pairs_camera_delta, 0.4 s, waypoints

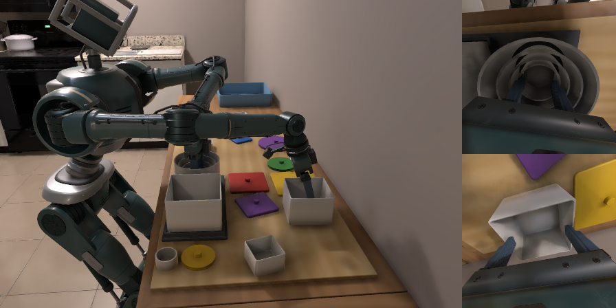R 224 98 1031, 30 86 41, 0 -43 90, 100. L -111 59 1163, 0 91 42, 22 -41 89, 49. Base. Camera 625, 0 -91 -42

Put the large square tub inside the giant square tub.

R: position x=+0 y=+1 z=+1 rotation rx=-0.1 ry=+0.0 rz=+0.0 grip=+3 | L: position x=+0 y=+4 z=+1 rotation rx=-0.1 ry=+0.1 rz=-0.1 grip=+2 | base forward=+0 left=+0 turn_left=+0.0
